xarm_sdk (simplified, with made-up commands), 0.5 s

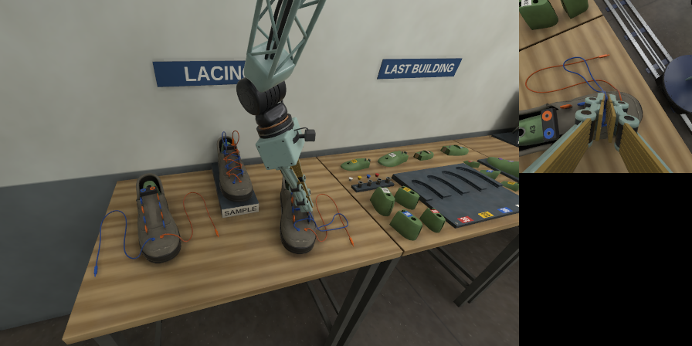R 757 -111 131, -20 -37 -91, -81 58 -5, 5. Camera 305 176 585, 79 -25 -56, -28 -96 3
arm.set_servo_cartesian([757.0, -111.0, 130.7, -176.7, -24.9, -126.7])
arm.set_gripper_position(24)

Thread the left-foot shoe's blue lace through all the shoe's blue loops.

arm.set_servo_cartesian([765.7, -99.0, 118.3, -176.6, -17.3, -126.9])
arm.set_gripper_position(0)
